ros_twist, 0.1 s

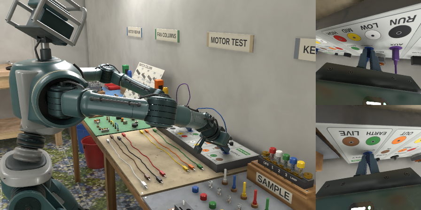R 660 -222 57, 66 25 -71, -35 94 0, 11. L 656 76 57, 62 -35 -71, 50 86 2, 11. Base. Camera -63 -1224 572, 38 89 -26, 92 -40 -1

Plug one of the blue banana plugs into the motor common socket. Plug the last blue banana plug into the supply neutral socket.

right_twist: {linear: {x: 0.000, y: 0.000, z: 0.000}, angular: {x: 0.00, y: 0.00, z: 0.00}}
right_gripper: {position: 0.000}
left_twist: {linear: {x: 0.000, y: 0.000, z: 0.000}, angular: {x: 0.00, y: 0.00, z: 0.00}}
left_gripper: {position: 0.000}
cmd_vel: {linear: {x: 0.000, y: 0.000}, angular: {z: 0.00}}
